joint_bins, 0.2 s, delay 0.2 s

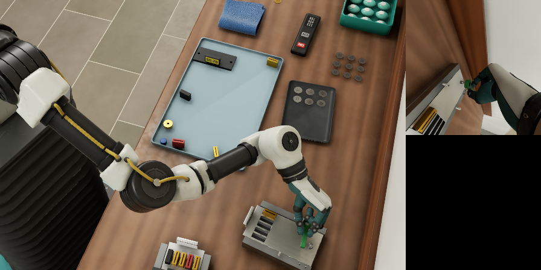R joints -3 60 71 9 -85 46, 234 -761 87, -62 -24 -75, 36 -93 -1, 0, tips 15 37 124, 16 58 125, 7 45 65, -10 43 58, -22 41 52. Torso joints 380. Base. Camera -268 -846 1192, 43 33 -84, 61 -79 0

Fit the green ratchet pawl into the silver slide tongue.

143 122 107 118 133 126 0 128 129 128 128 128 128 128 128 127 129 128 127 128 128 128 128 128 128 128
